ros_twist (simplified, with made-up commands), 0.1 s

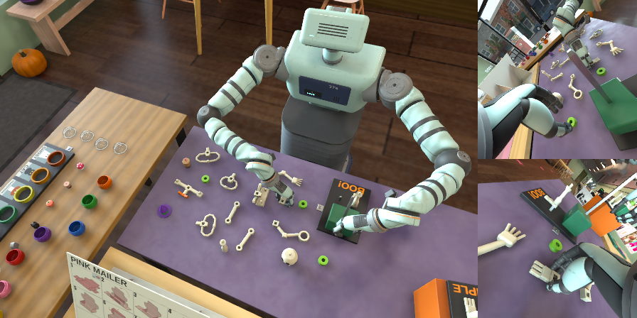R 520 -9 13, 0 -1 -100, 21 98 0, 17, tips 7 23 105, 18 51 106, 3 53 106. L 617 220 151, 0 0 -100, -34 94 0, 29, tips 13 -19 105, 18 -60 105, 3 -60 106. Base. Camera 1064 135 1098, -49 -28 -82, -41 91 -7

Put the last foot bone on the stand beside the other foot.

right_twist: {linear: {x: -0.005, y: 0.014, z: 0.029}, angular: {x: 0.00, y: 0.00, z: 0.00}}
right_gripper: {position: 0.002}
right_thumb: {thumb_x: 0.000, thumb_y: 0.000, thumb_z: 0.000}
right_index: {index_x: 0.000, index_y: 0.000, index_z: 0.000}
right_middle: {middle_x: 0.000, middle_y: 0.000, middle_z: 0.000}
left_twist: {linear: {x: 0.000, y: 0.000, z: 0.000}, angular: {x: 0.00, y: 0.00, z: 0.00}}
left_gripper: {position: 0.028}
left_thumb: {thumb_x: 0.000, thumb_y: 0.000, thumb_z: 0.000}
left_index: {index_x: 0.000, index_y: 0.000, index_z: 0.000}
left_middle: {middle_x: 0.000, middle_y: 0.000, middle_z: 0.000}
cmd_vel: {linear: {x: 0.000, y: 0.000}, angular: {z: 0.00}}
